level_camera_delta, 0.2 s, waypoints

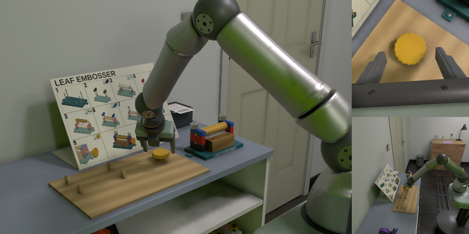R -49 515 1226, 10 82 56, 99 -1 -16, 78. Base. Camera 576, 0 32 95, 100 0 0

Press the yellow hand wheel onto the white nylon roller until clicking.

R502517513500500500500
